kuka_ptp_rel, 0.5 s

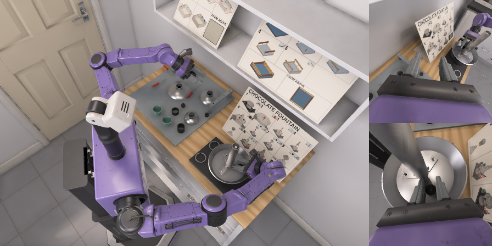R joints 93 10 62 39 123 109 -146, 571 -39 114, -46 55 -69, 77 64 -1, 28. L joints 83 107 117 128 99 55 -24, 471 342 336, 73 -43 -53, -51 -86 0, 47. Torso joints 778. Base. Camera 200 -490 1325, 12 52 -85, 98 -22 0

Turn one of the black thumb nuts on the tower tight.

R: PTP_REL {A1 -2.29, A2 -4.65, A3 -1.63, A4 -11.54, A5 -2.49, A6 8.03, A7 -7.32}
L: PTP_REL {A1 0.02, A2 0.10, A3 -0.15, A4 -0.12, A5 0.23, A6 -0.07, A7 -0.29}
SET_base({forward 0.0, left 0.0, turn_left 0.05})
